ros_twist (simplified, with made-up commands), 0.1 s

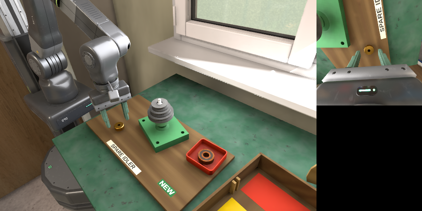R 521 -16 55, 0 0 -100, -33 -94 0, 53. Camera 983 -280 482, -57 56 -60, 75 66 -9

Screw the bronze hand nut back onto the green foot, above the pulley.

twist: {linear: {x: 0.000, y: 0.010, z: -0.070}, angular: {x: 0.00, y: 0.00, z: 0.00}}
gripper: {position: 0.053}
